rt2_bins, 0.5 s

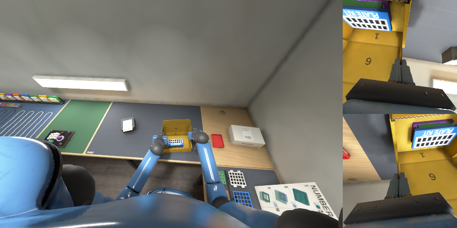R 556 -67 160, 59 19 -78, -31 95 -1, 6. L 510 150 152, 77 7 -63, -8 100 1, 6. Base. Camera 105 12 925, 62 10 -78, 16 -99 0

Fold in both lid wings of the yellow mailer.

0 115 132 118 145 96 91 255 119 119 119 126 91 164 255 128 128 128
